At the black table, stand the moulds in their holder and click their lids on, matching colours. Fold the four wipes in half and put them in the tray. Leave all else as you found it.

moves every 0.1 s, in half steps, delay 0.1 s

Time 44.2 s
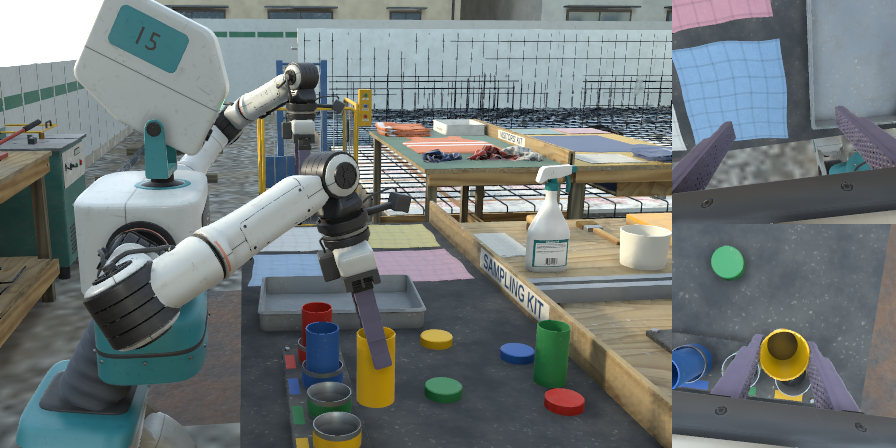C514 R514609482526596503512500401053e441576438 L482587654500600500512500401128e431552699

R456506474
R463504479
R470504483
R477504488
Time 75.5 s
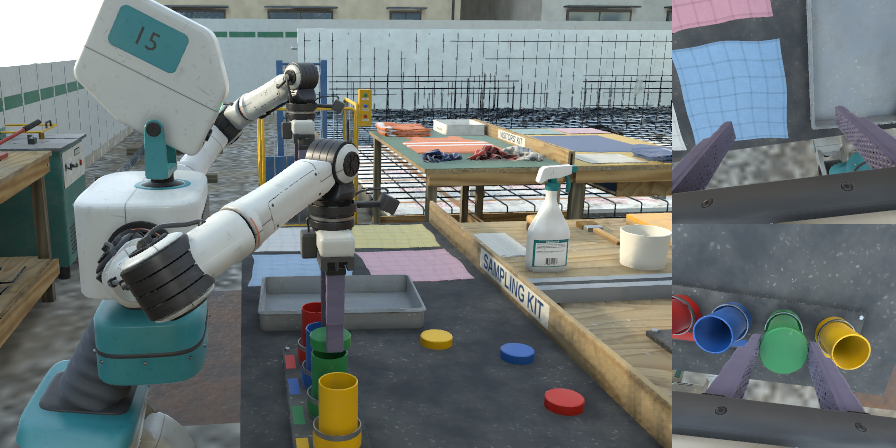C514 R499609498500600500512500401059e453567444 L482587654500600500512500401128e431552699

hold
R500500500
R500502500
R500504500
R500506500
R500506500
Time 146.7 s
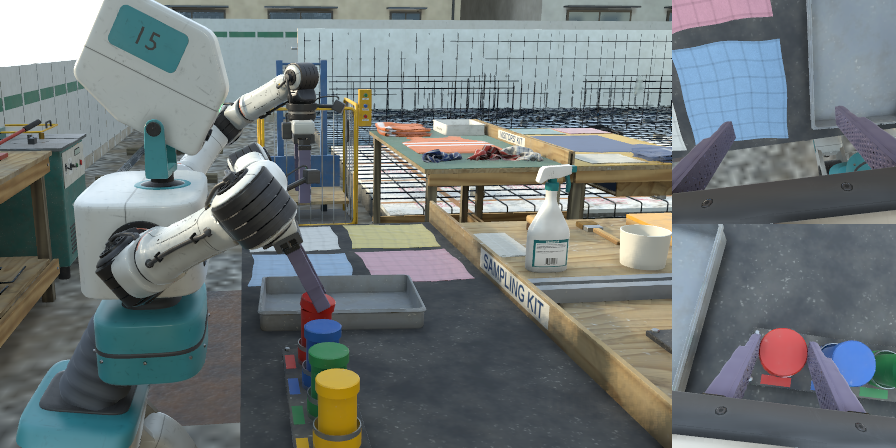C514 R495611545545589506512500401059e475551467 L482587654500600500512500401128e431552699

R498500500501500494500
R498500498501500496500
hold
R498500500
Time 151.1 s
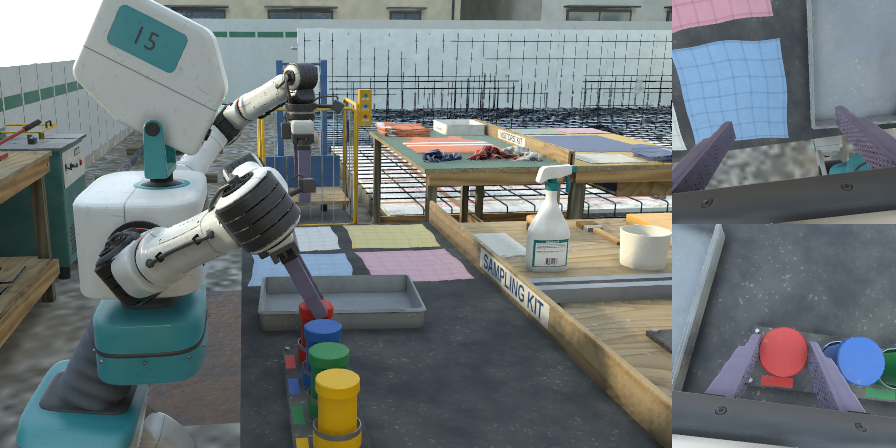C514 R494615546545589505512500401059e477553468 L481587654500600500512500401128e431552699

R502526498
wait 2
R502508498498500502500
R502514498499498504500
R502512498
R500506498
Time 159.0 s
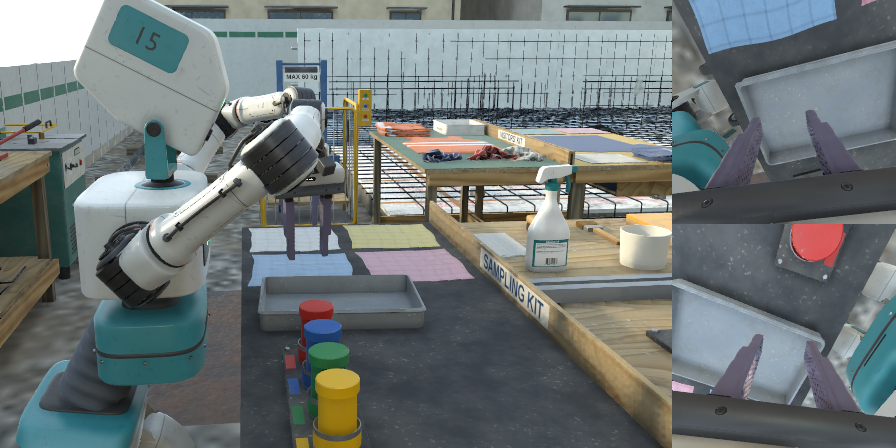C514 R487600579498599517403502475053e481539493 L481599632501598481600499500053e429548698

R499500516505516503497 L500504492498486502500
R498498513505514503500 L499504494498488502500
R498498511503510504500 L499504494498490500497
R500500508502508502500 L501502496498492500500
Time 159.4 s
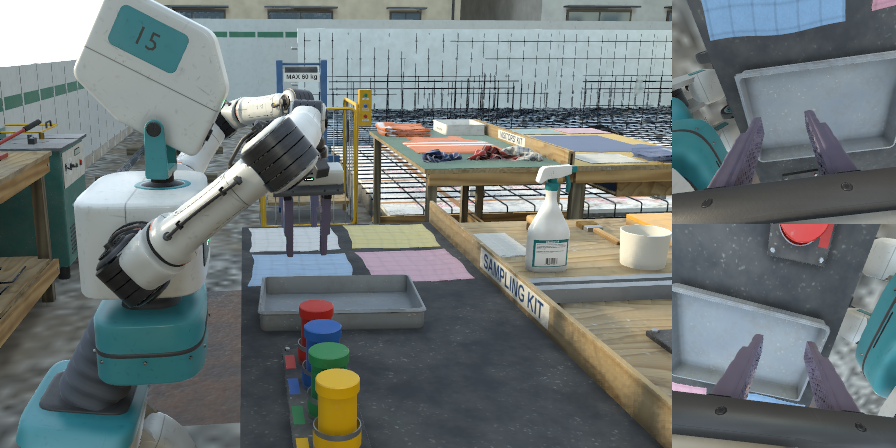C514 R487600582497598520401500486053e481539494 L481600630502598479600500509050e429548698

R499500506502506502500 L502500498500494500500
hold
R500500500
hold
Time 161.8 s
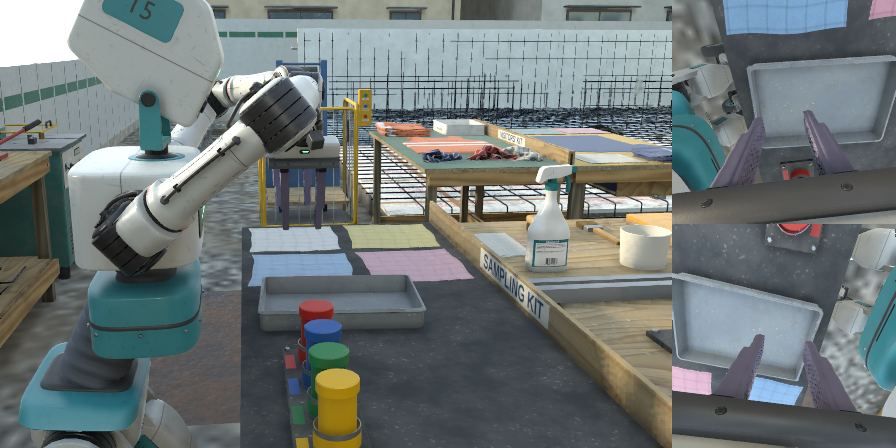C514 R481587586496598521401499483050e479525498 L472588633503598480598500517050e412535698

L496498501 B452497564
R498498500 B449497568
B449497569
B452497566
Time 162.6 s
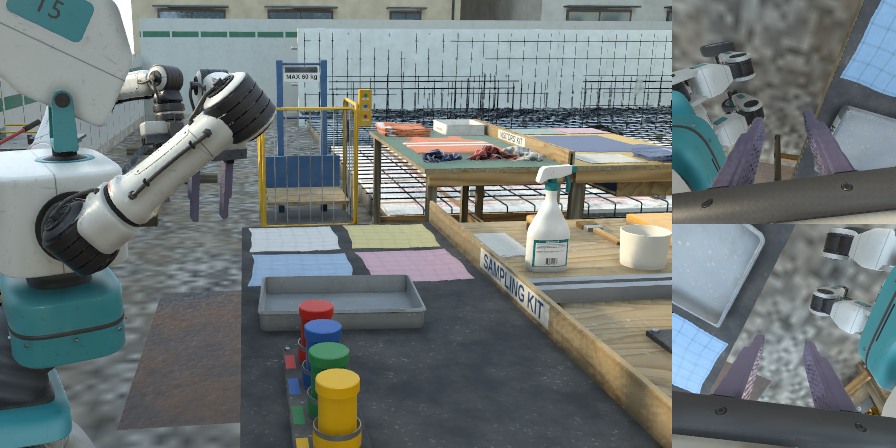C514 R433587601489598518414500449050e464525518 L409587642511598482586499551050e331535682

L504502501 B497500507
R504500499 B501500509
B501500519
R498500500 B500500531
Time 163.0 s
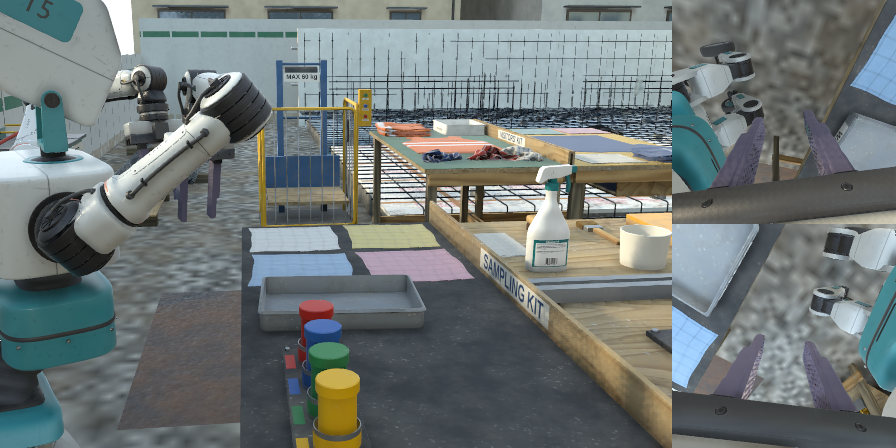C514 R431587603488598518416500446050e465525521 L405587643511598483584500554050e326535680

B500500541
B499500550
B499500558
R498498500 B500500565
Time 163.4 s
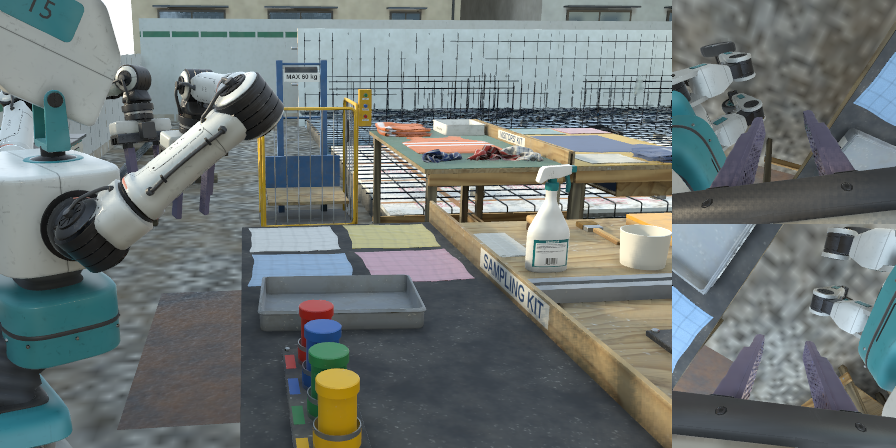C514 R424587612486598516424500435050e469525537 L393587648513598484576500565050e309535674

L498500500 B500500571
B500500575
R498500500 B500500578
B500500579
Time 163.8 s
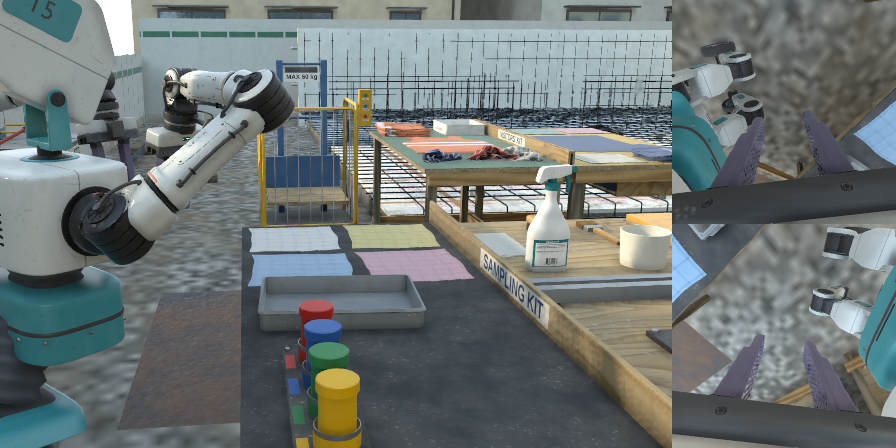C514 R410587624483598513440500420050e470525562 L372587652517598488560500580050e284535659

B500500579
B500500577
B500500574
B500500570
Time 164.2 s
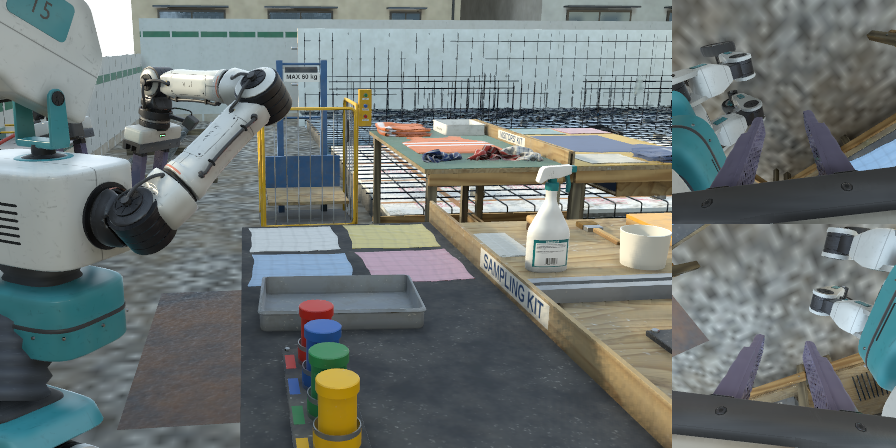C514 R393587634481598508460500408050e466525587 L349587652519598492540500592050e262535639

B500500564
B500500557
R502500500 B500500549
B500500540
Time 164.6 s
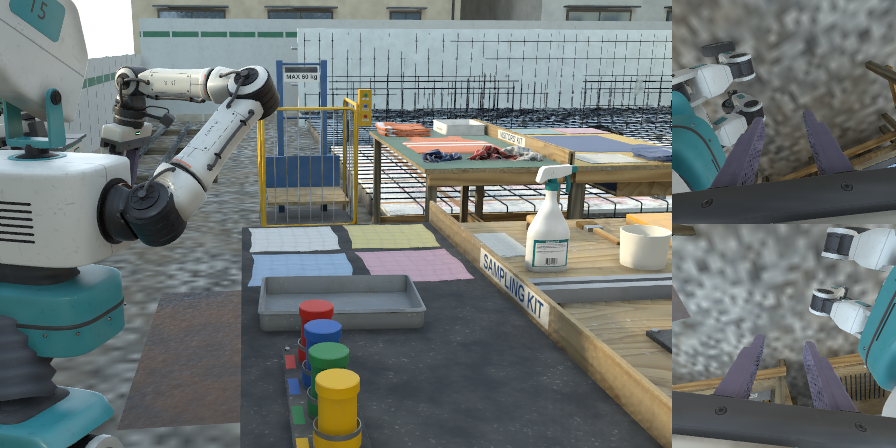C514 R379587638480598505476500403050e460525602 L333587649520598495524500597050e251535624

L502500500 B500500530
B500500519
B500500509
R502500500 L502500502 B505500502
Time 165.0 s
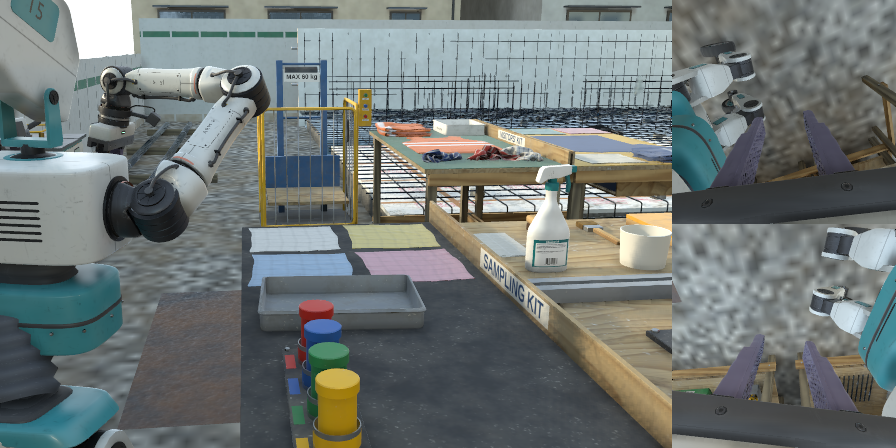C514 R371587639479598503486500401050e456525611 L324587646521598497514500599050e245535612

B515500499
B528500499
B540500500
B550500501
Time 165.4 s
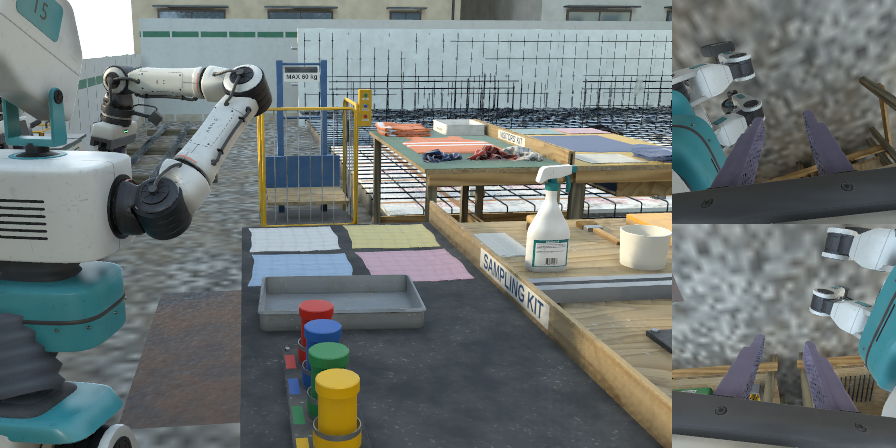C514 R373587647479598503486500401050e458525622 L326587654521598498514499599050e247535623

B557500501
B562500500
B564500500
L500500500 B563500500
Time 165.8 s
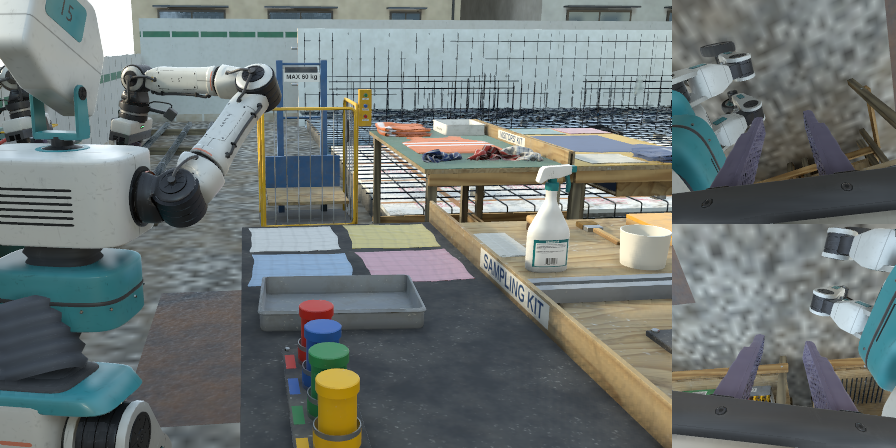C514 R376587673479598503486500401050e461525648 L329587679520598498514500599050e251535649

B560500500
B554500500
B546500500
B536500500
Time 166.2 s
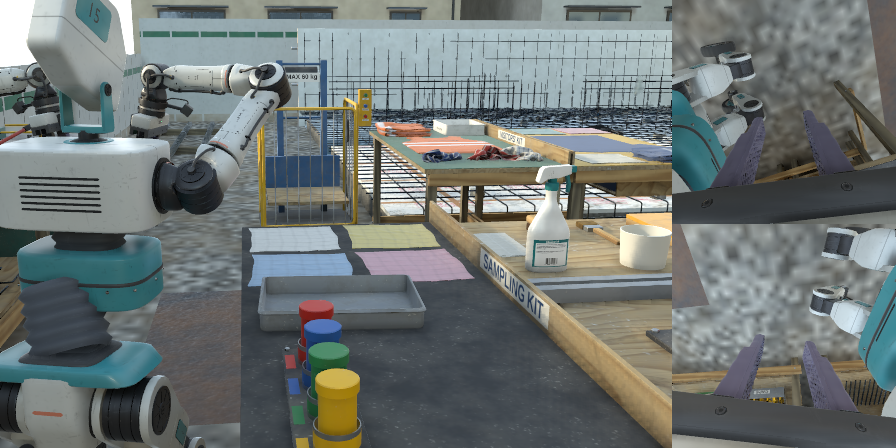C514 R380587698479598503486500401050e465525672 L333588704520598497514500599050e254535673

B524500500
B511500500
B503500498
B501500492
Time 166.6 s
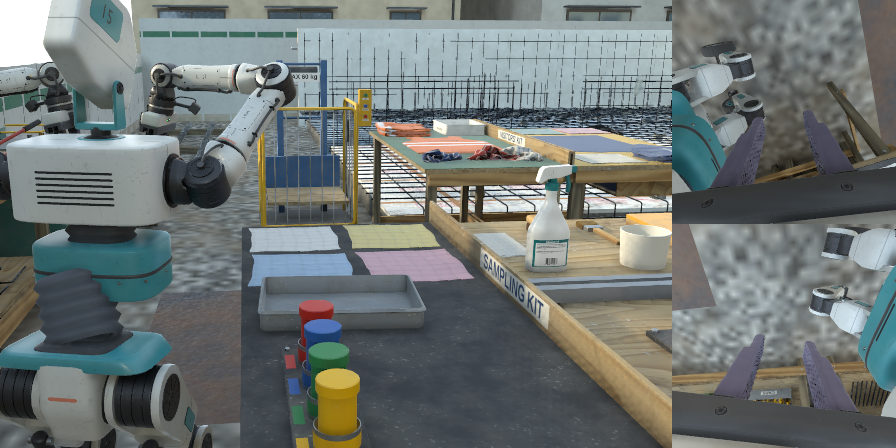C514 R381587707479598502486499401050e466525678 L334588713520598497514500599050e255535680

B503500483
B506500474
B508500467
R502500500 B510500460
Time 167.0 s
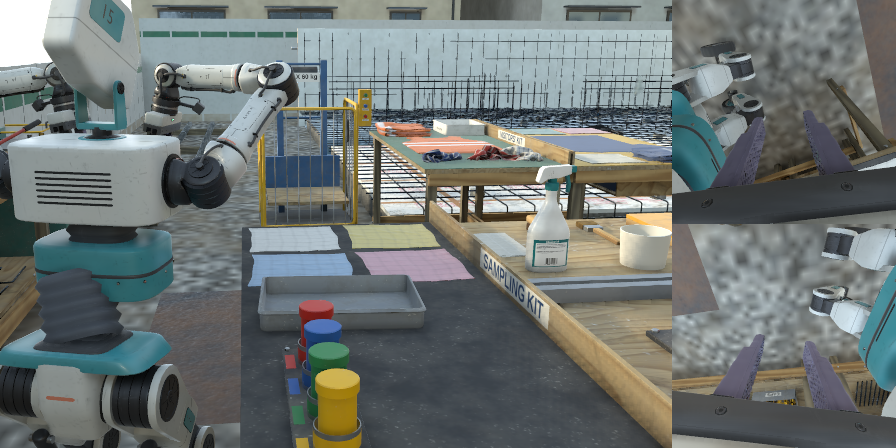C514 R386587707479598504480500402050e469525673 L339587717520598496520500598050e260535690

B511499453
L502500502 B512499447
B514499441
B515500435
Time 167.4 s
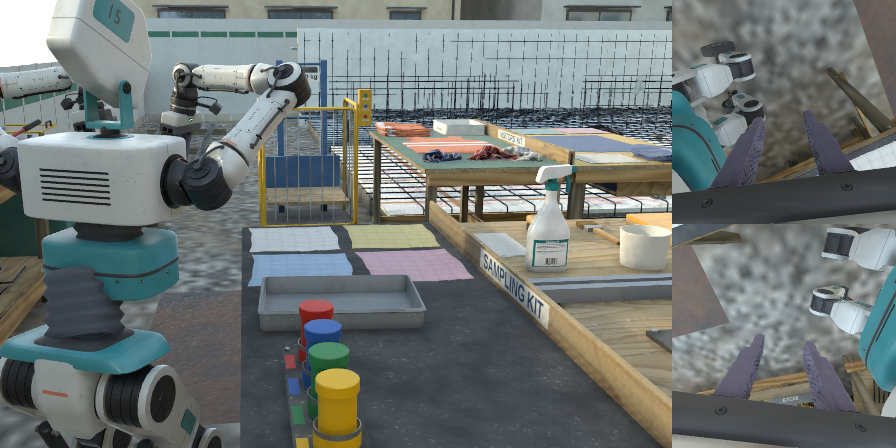C514 R399587709480598507466500406050e478525662 L355587725519598493534500594050e273535712

B516499430
R502500500 B516499426
B517499423
B518499420
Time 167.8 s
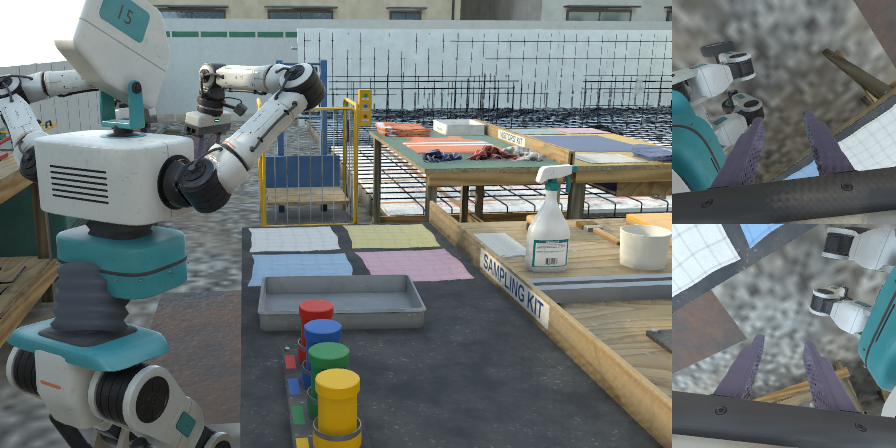C514 R419587707482598511447500416050e485525644 L379587733517598489553500585050e297535738

B519498418
L502500500 B519498417
B519499417
B519499418
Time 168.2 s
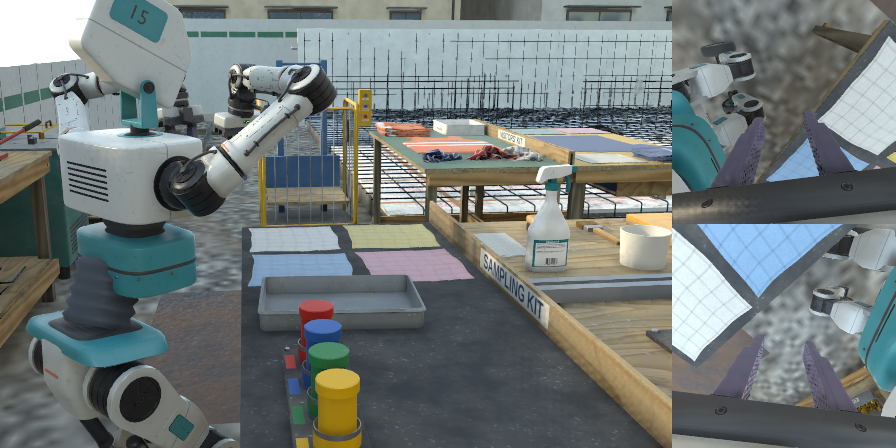C514 R440587700485598515427500431050e489526623 L408587735514598485573500569050e330535761

B518499419
B518498421
B517498424
B516499428
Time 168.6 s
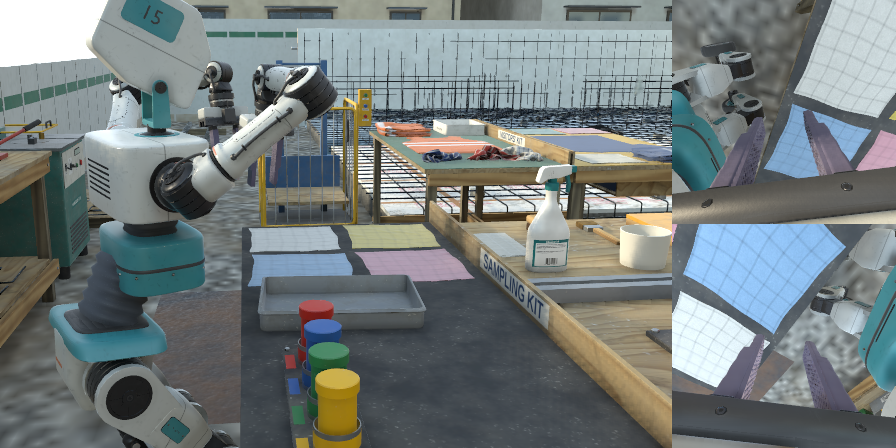C514 R459587689489598519413500451050e487526602 L436587730510598482587500549050e366535774

B515499432
L498500500 B514499437
B513499442
B512500448
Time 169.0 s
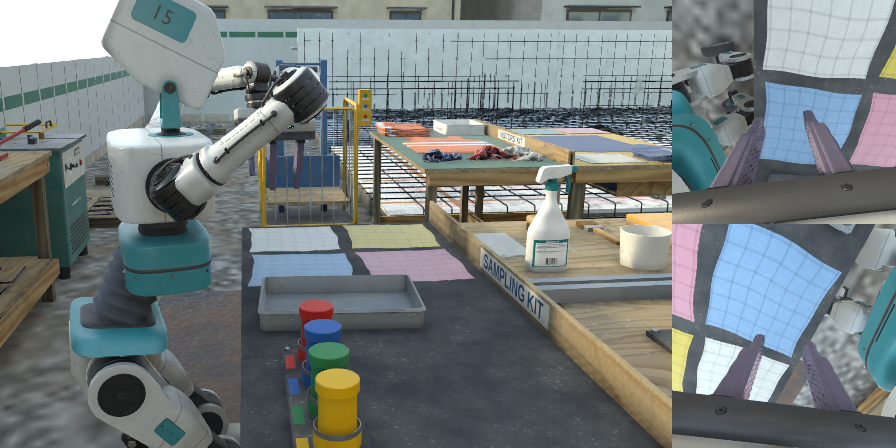C514 R472587676493598520405500470050e482526586 L458587721506598480595500530050e397535778

B510500455
B509500462
R498500502 L498500500 B507500470
B505500478
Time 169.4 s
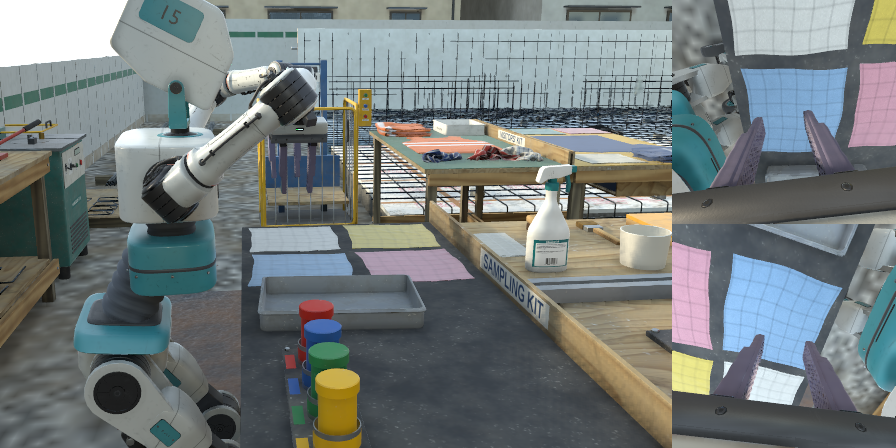C514 R479587667496598521402500482050e478525577 L470587713504598480598500518050e416535778

L498500502 B503500486
B502500493
hold
hold
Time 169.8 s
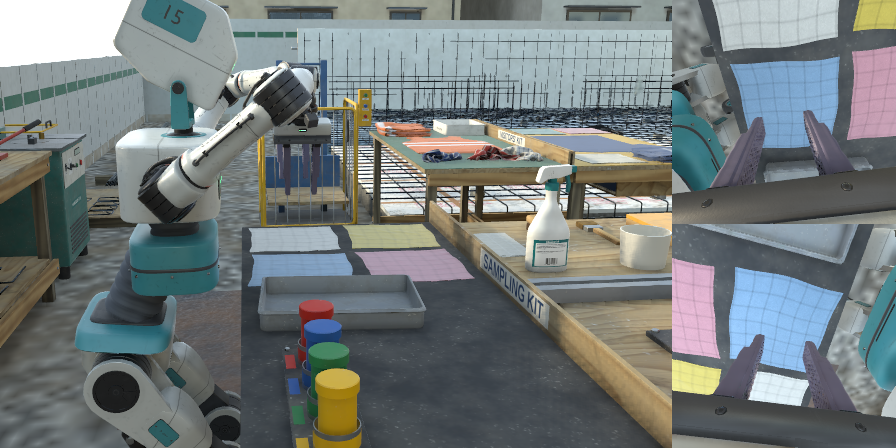C514 R480587664497598521401500486050e477525575 L474587711503598480599500514050e420535778

hold
hold
hold
R500516500 L502516500
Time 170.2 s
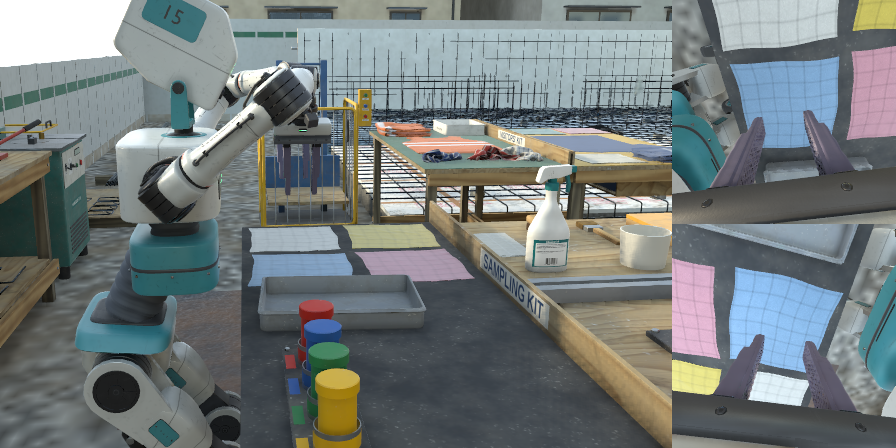C514 R480587664497598521401500486050e477525575 L474587711503598480599500514050e420535778

R500532498 L502532500500502500500
R502548498500502500500 L504548499
R502558498500504500500 L505558497500502500500
R500564498 L504564497500502500500
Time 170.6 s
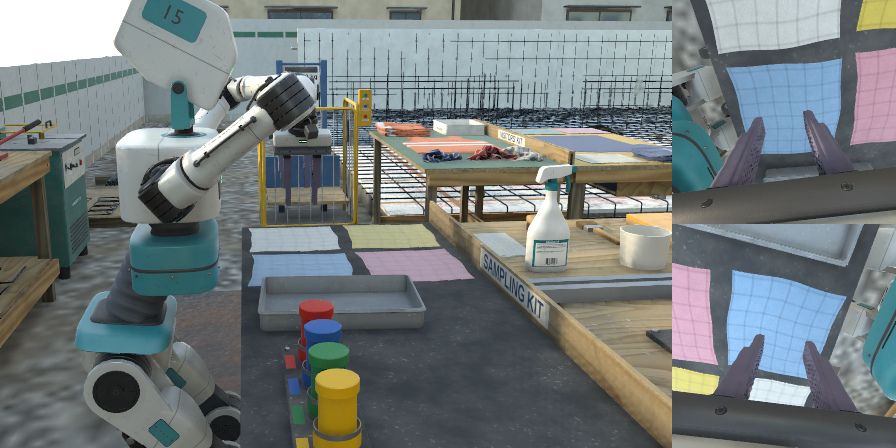C514 R480597664497598521401500487050e479528575 L474597711503598480599500513050e422538779

R500564498500502500500 L504564497500502500500e507516507
R502564498 L505564497500502500500e509514504
R502564498500502500500e511514502 L505564497500504500500e511514504
R501564496500504500500 L504564499e513516504
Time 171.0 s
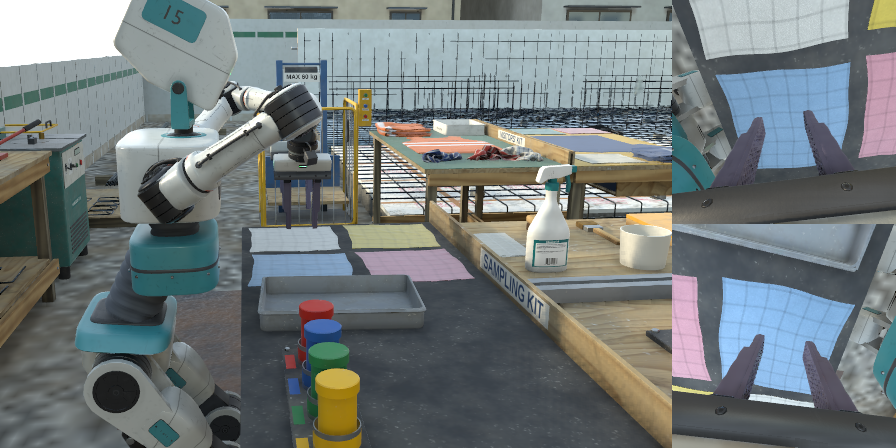C514 R481611663497598521401499489050e482533575 L475611710502598480599500511050e424542780

R499564496 L504562499e515518503
R500564498500502500500 L504564497500502500500e517518503
R502564498500502500500 L505564497e519526504
R502562498 L506562499500504498500e520536506
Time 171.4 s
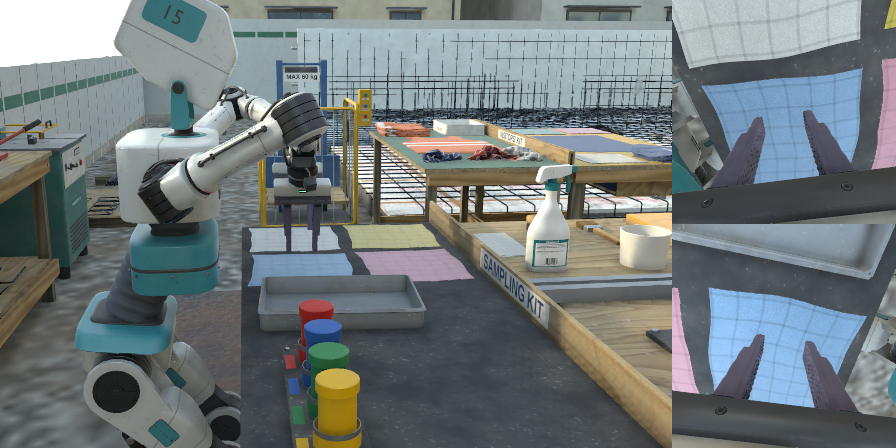C514 R481625663497598521400499491050e485537577 L476625710501598480600501509050e428546781

R502556498500502498500 L506556499e517530505
R500542498 L502542498e512516500
R500528498500502500500 L502528498e508508498
R500514498 L502514500e504504499
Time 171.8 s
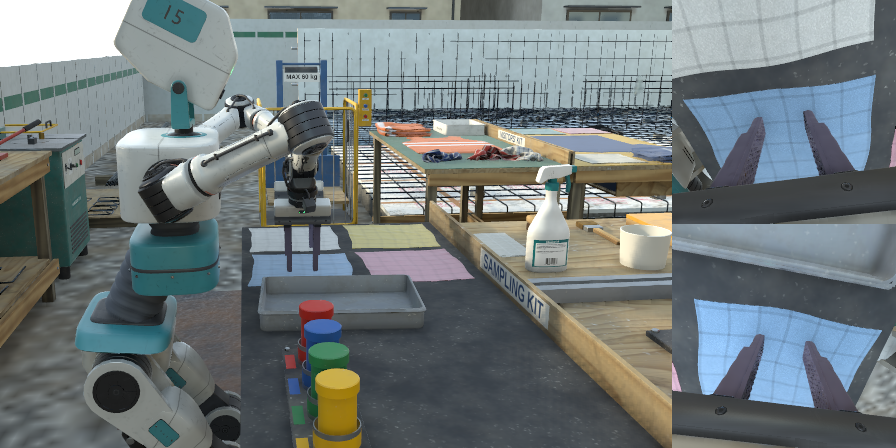C514 R481635662498598520400500492050e487540579 L477635709502598480600500508050e431551781

R500504500
hold
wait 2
R500502500 L500502500
R500506500 L500504500
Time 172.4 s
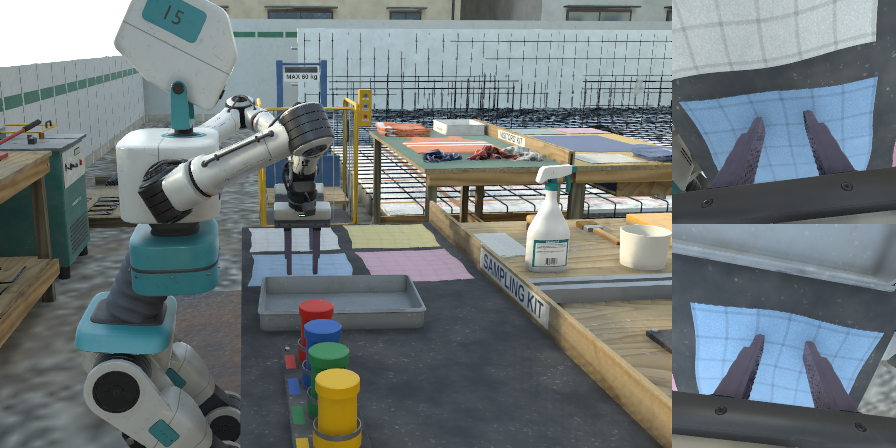C514 R481636662498598520400500492050e487540579 L477636710502598480600499508050e431551781

R500508500 L500506500
R500506500 L500506500498502502500
R500506500 L500506500
R502506500502500500500 L500506500500500500500e501510504
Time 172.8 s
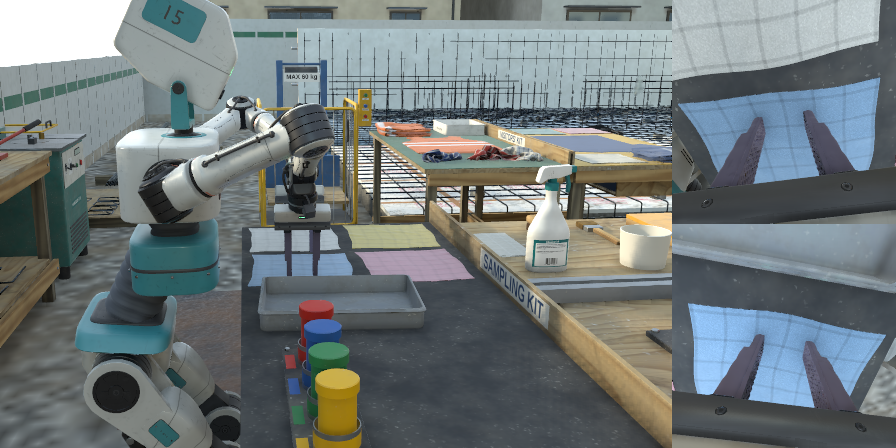C514 R481637662498598520400500492050e488541580 L477637710501598479600501507050e432552781

R502506500 L500508500e503516504
R500506500 L498506500e501516504
R500508500 L500506500
R500508500 L500506500
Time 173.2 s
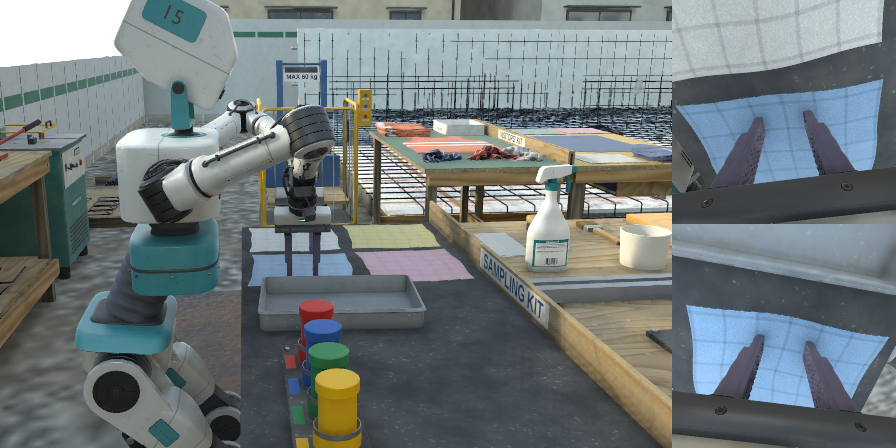C514 R481639662498598521400500492050e488541580 L477638710501598479600500507050e432554782

R500506500 L500506500
R500506500 L500506500
R500506500 L500508500
R500506500 L500506500
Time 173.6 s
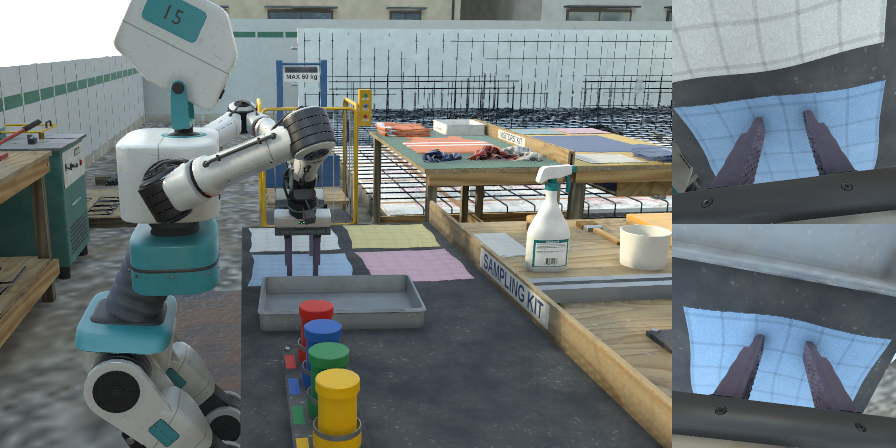C514 R481640662498598521400500492050e489542580 L477640710501598479600500507050e433555782

L500504500
R500500500 L500500500
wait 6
R500502502 L500502500
R500504502
R501506504 L500502498
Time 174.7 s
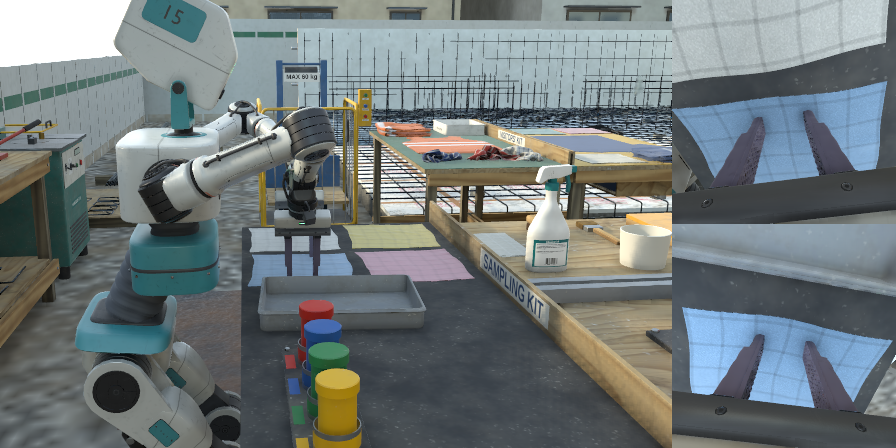C514 R481640662498598521400500492050e489542580 L477640709501598479600500507050e433555782

L500504498
hold
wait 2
R500506502502500500494 L500504498498500500494
hold
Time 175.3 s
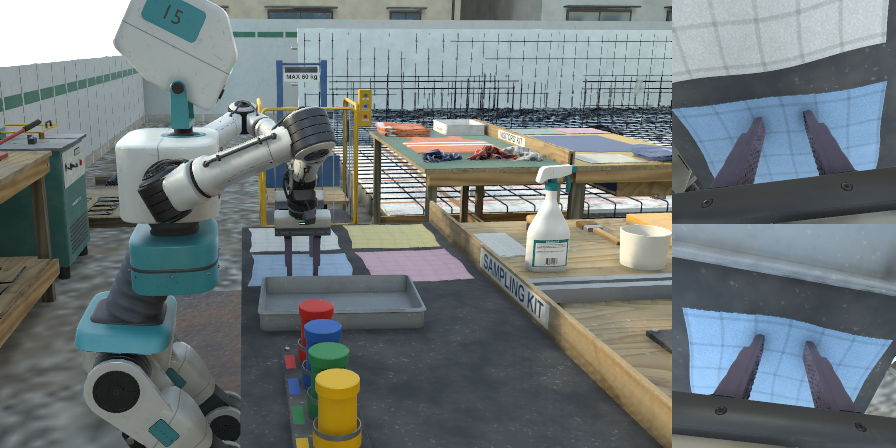C514 R481640662499598521400500492050e489542580 L477640709502598479600500508050e433555782

hold
L500504500
R500504502500500500494 L500504500500500500494
hold
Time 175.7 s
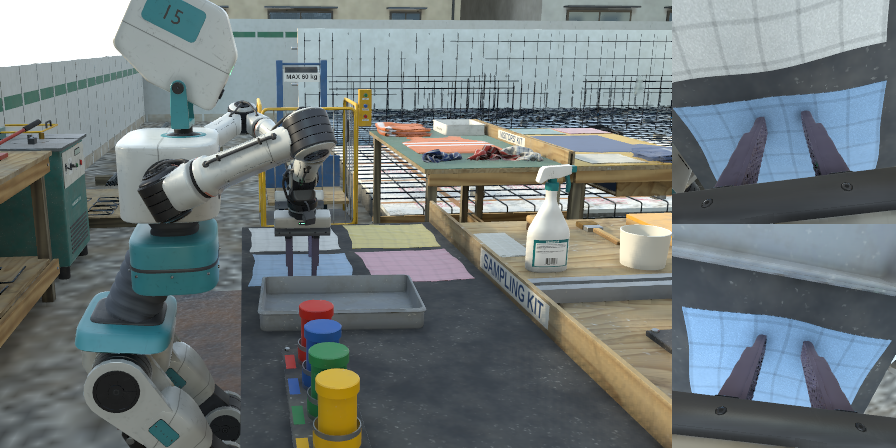C514 R481640662498598521400500492039e489542580 L477640709502598479600500508039e433555782

R500506502500500500495 L500502500500500502495
hold
R500506502500500500494 L500504500500500500495
hold
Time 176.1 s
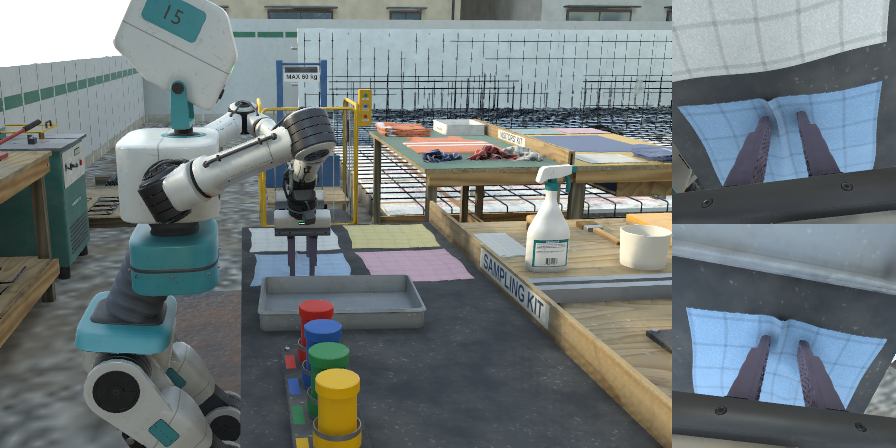C514 R481640662498598521400500492030e489542581 L477640709502598479600500508029e433555782

R500506502500500498494 L498504500498500500494
hold
R502506500500500500495 L500504500500500502495
hold
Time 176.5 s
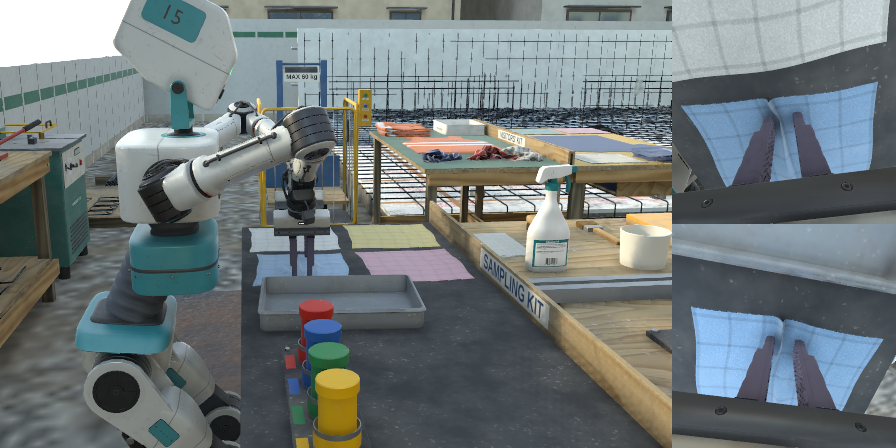C514 R481640663499598521400500492020e489542581 L477640709501598479600500508019e433555782

R500508500500500500494 L500506500500500500494
hold
R500508500500500500495 L498504500500500500494
hold
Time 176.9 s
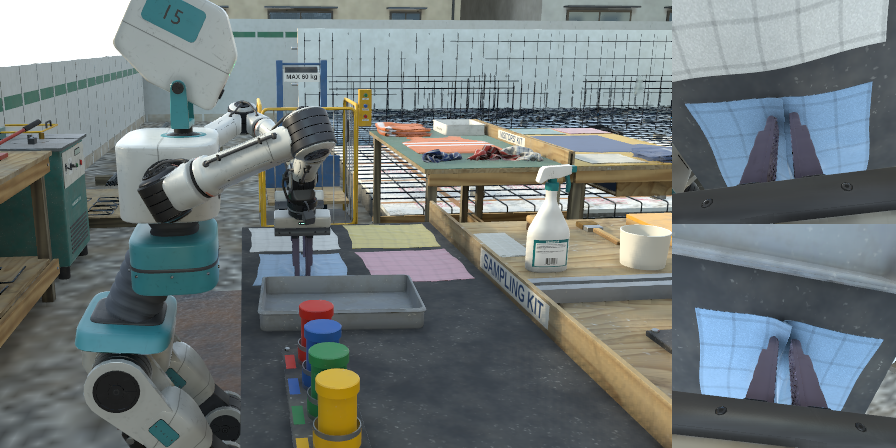C514 R481640663499598521400501492010e489542581 L477640709502598479600500508009e433555782

R500508498500500500497 L500506500500500502497
hold
R498508498 L500504502
hold
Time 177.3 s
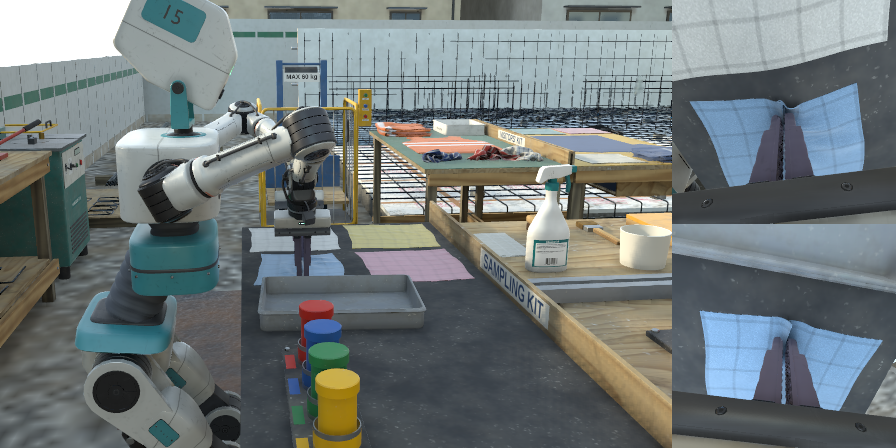C514 R481640663499598522400501492005e489542581 L477640709501598479600500508004e433555782

R498510498
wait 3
R498508498
hold
R498510498 L500506502
hold
L500504502500500500500
hold
hold
L500506502
R498508498
hold
R498510498
L500504502
hold
hold
L502506502
hold
R498508498
L500504502
R498510498
hold
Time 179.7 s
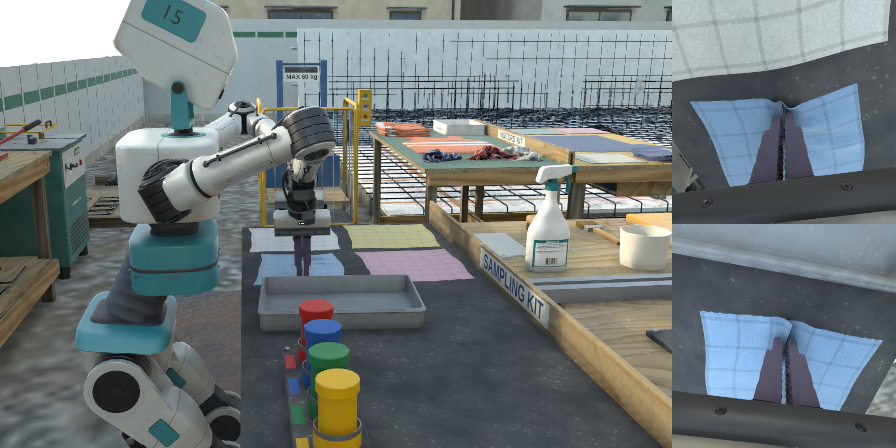C514 R481640663499598522400501492005e489542581 L477640709501598479600500508004e433555782

L502506502
hold
hold
hold
hold
L500504502
hold
hold
R498508498 L502506502
hold
hold
R498510498
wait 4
L500504502
hold
L502506502
hold
hold
hold
L500504502
hold
R498508498
hold
R498510498
L502506502
hold
hold
R498504498 L500498502
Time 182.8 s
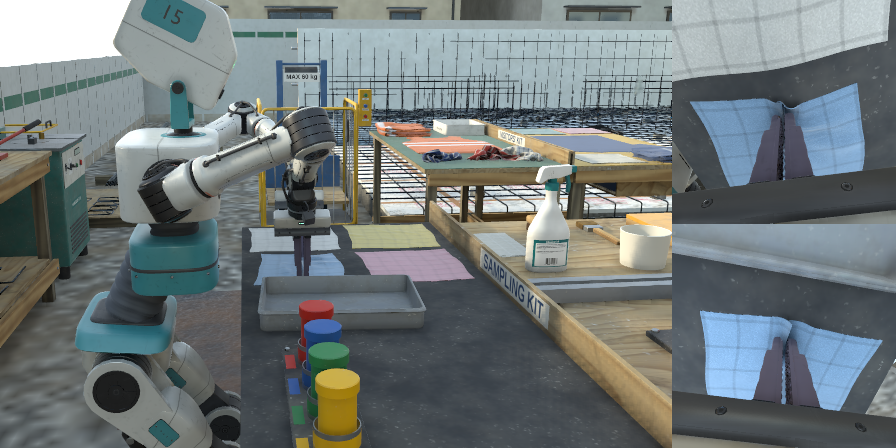C514 R481640663499598522400501492005e489542581 L477640709501598479600500508003e433555782

R498496498 L500492502
R498486498 L502484502
R500476500500500500495 L500476500
R500472500 L500470500
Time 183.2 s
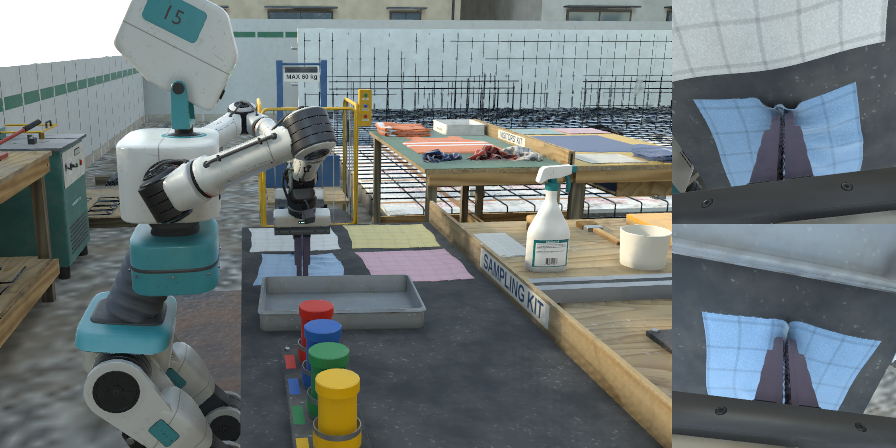C514 R481638663499598521400501492004e488541580 L477638709501598479600500508003e432555782

R500470500498500502500 L500468500
R500468500 L502468500
R500468500 L500468500
R500468500 L500470500
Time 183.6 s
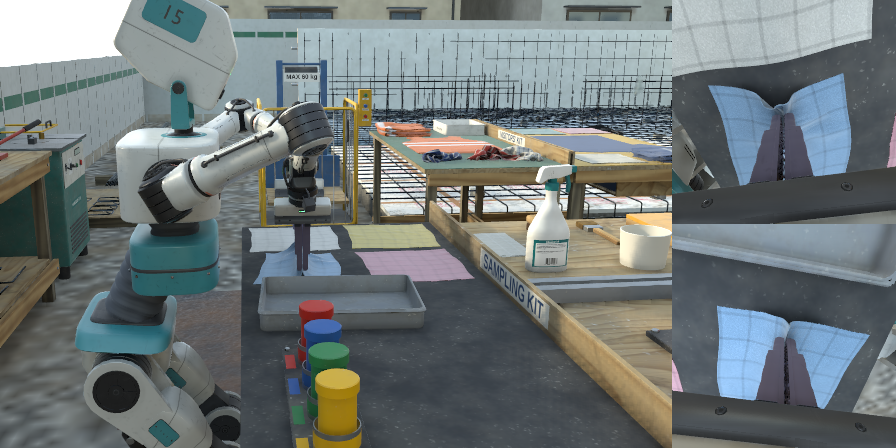C514 R481631663498598521400500492002e487539578 L477631709501598479600500508003e430553782

R500468500 L500468500
R502468500 L500468500
R500470498 L500468502
R500470500 L502468500e495484497
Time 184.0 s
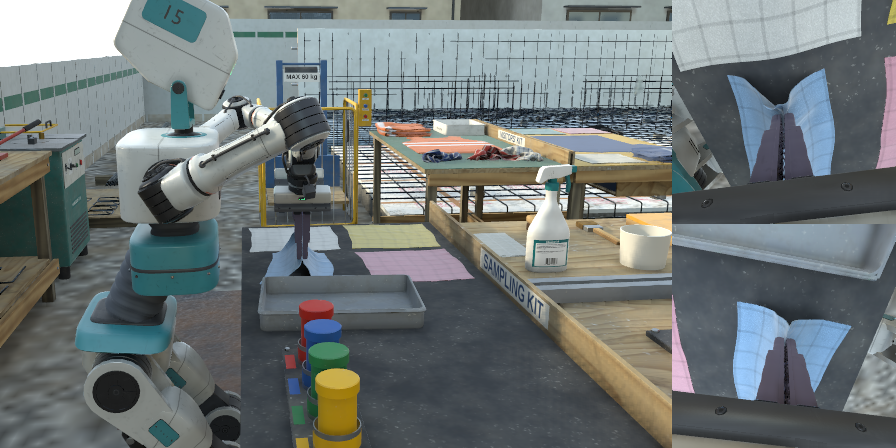C514 R481624663498598521400500492002e485537576 L477624709501598479600500508003e429551782

R500468500 L500470500e495482495
R500468500 L500470500
R500468500e489484496 L500468500
R500468498 L500468502
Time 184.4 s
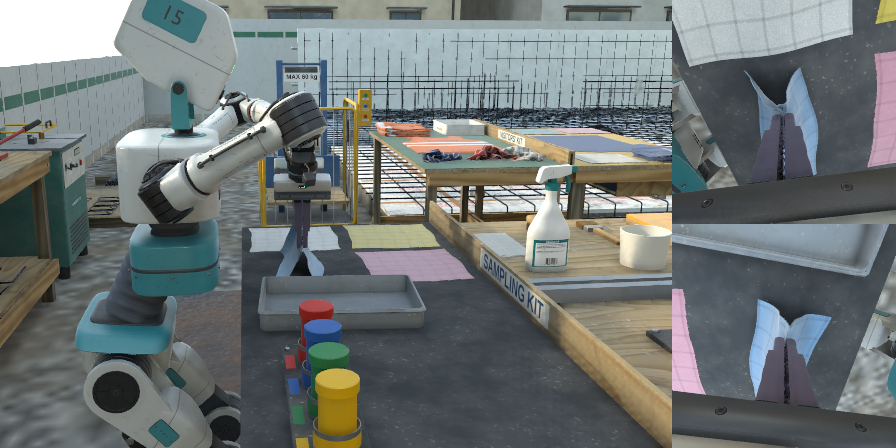C514 R481617663498598521400500492002e483534575 L477617709501598479600500508003e428548781

R500468500 L500468502
R500470500 L500468500
R502470498498500500500 L500470500502500500500
R500470498 L500470500
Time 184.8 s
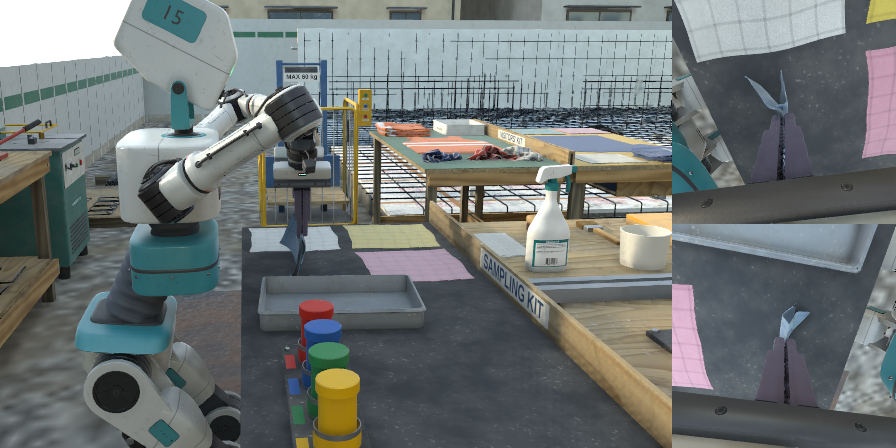C514 R481610662498598521400500492002e481532574 L477610710501598479600500508003e427546781

R500470500 L500470500
R500474500 L500474500
R500478500 L500480500
R500486500 L500486502
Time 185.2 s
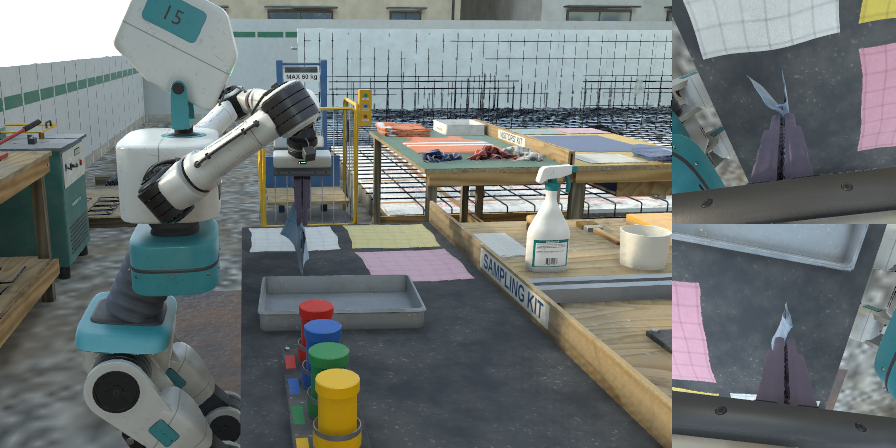C514 R481604662498598520400500492002e480530574 L477604709502598480600500508003e427544780

R500492500 L500490502
R500496500
hold
hold
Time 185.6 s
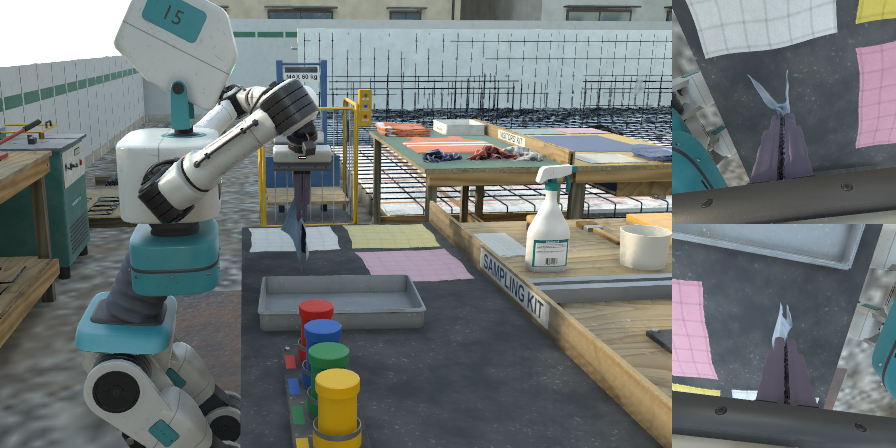C514 R481602662498598520400500492002e480530574 L477602710502598479600500508003e427544780

hold
hold
hold
hold
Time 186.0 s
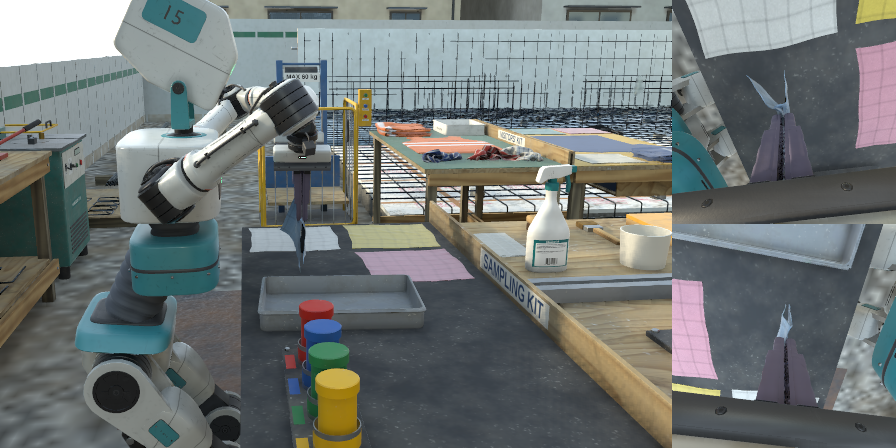C514 R481602662498598520400500492002e480530574 L477602710501598480600500508003e427544780

hold
hold
hold
hold
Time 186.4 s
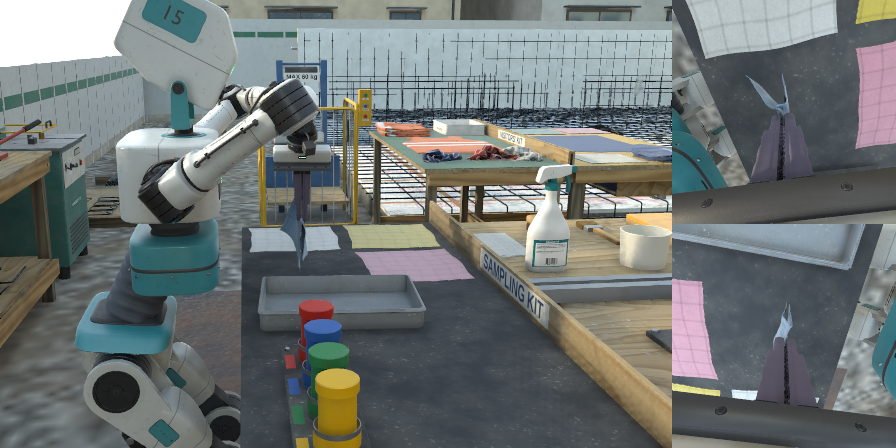C514 R481602662498598520400500492002e480530574 L477602710501598480600500508003e427544780

hold
hold
hold
hold
